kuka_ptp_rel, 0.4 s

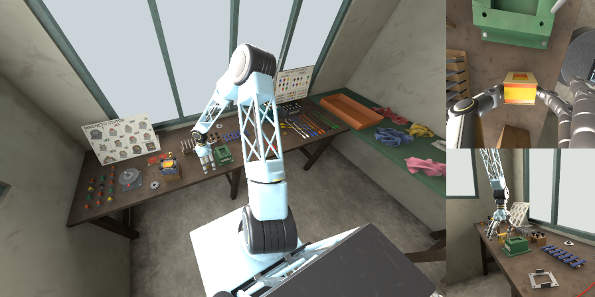R joints 21 47 30 116 -47 30 -139, 637 29 68, 0 0 -100, -100 -4 0, 56, tips 0 -42 176, 30 98 175, 0 37 177, -30 98 175. Torso joints 557. Camera 11 171 925, 59 -27 -76, -42 -91 0

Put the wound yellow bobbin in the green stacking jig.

PTP_REL {A1 0.50, A2 -0.64, A3 0.66, A4 0.15, A5 0.52, A6 0.58, A7 -0.44}
GRIP(40.7)
SET_index({index_x 0.0, index_y -0.9, index_z 0.4})
